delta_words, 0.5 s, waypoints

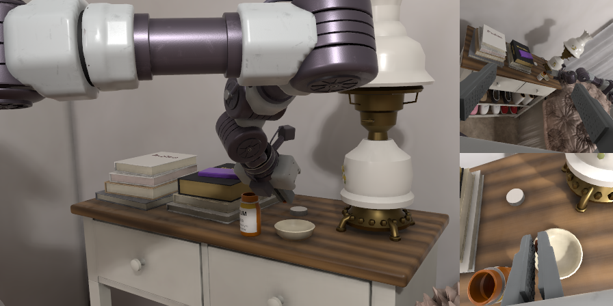R 109 255 913, 41 67 62, 83 0 -56, 7. L -613 -72 860, 88 22 42, 47 -42 -78, 104. Camera 1145, -1 17 99, 100 3 0

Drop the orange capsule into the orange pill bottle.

R left 70 up 26 away 10 tipaway 0 close 2 L left 1 down 1 away 1
